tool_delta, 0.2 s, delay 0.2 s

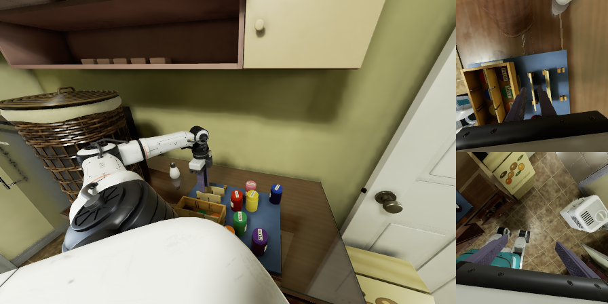R 303 188 -191, 0 100 0, 42 0 -91, 128. L -113 485 542, 0 100 -1, 27 1 96, 28. Base. Head 65 29. Camera 581, 0 48 88, 100 0 0

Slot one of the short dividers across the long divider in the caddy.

R500500500 L500500508499500500500 B500500500 E499500
